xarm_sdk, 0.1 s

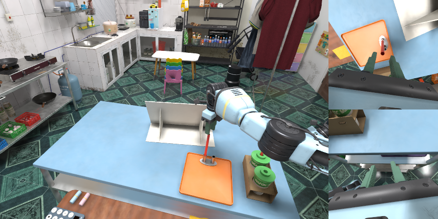R 412 -37 916, 31 59 -75, 89 -46 0, 40. L 599 436 1067, 1 -1 -100, 32 -95 1, 35. Base. Camera 76 941 1627, 75 -37 -54, -44 -90 0
right.set_servo_cartesian([412.3, -37.4, 915.9, 179.7, -41.6, 62.9])
right.set_gripper_position(309)
left.set_servo_cartesian([599.4, 435.8, 1066.5, 179.5, -0.3, 18.5])
left.set_gripper_position(271)
base.move(0.0, 0.0, 0.0)

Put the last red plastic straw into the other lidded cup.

right.set_servo_cartesian([412.3, -37.3, 915.7, 179.7, -41.6, 62.9])
left.set_servo_cartesian([601.2, 438.0, 1041.5, 179.6, -0.2, 18.5])
left.set_gripper_position(275)
base.move(0.0, 0.3, 0.0)
